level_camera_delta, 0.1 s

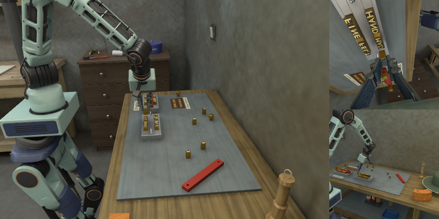R -95 424 911, -3 89 45, -100 0 -7, 15. Base. Camera 517, -1 44 90, 100 3 0

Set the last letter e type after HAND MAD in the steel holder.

R499503500500499500494 B500500500
